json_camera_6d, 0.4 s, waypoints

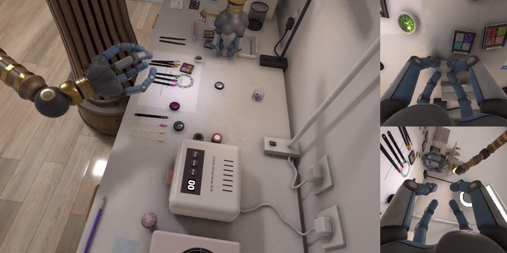R -138 -200 742, 79 -48 38, 35 -15 -92, 50, tips 0 -35 179, 35 0 179, 0 35 179, -35 0 179. L 148 -324 1019, -6 54 84, -58 -70 41, 27, tips 0 23 176, 24 0 177, 0 -23 177, -25 0 177. Camera 1442, 7 -54 -84
{"right": {"position": [-0.138, -0.200, 0.742], "rotation": [-0.504, -0.862, -0.053, 0.352, -0.149, -0.924], "gripper": 0.050, "thumb": [0.000, -0.035, 0.179], "index": [0.035, 0.000, 0.179], "middle": [0.000, 0.035, 0.179], "ring": [-0.035, 0.000, 0.179]}, "left": {"position": [0.148, -0.324, 1.019], "rotation": [-0.809, 0.464, -0.362, -0.585, -0.700, 0.410], "gripper": 0.027, "thumb": [0.000, 0.023, 0.176], "index": [0.024, 0.000, 0.177], "middle": [0.000, -0.023, 0.177], "ring": [-0.025, 0.000, 0.177]}}

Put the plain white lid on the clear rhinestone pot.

{"right": {"position": [-0.138, -0.201, 0.741], "rotation": [-0.504, -0.862, -0.052, 0.352, -0.150, -0.924], "gripper": 0.049, "thumb": [0.000, -0.035, 0.179], "index": [0.035, 0.000, 0.179], "middle": [0.000, 0.035, 0.179], "ring": [-0.035, 0.000, 0.179]}, "left": {"position": [0.148, -0.326, 1.017], "rotation": [-0.808, 0.464, -0.362, -0.585, -0.700, 0.409], "gripper": 0.012, "thumb": [0.000, 0.021, 0.176], "index": [0.018, 0.000, 0.174], "middle": [0.000, -0.016, 0.174], "ring": [-0.019, 0.000, 0.174]}}
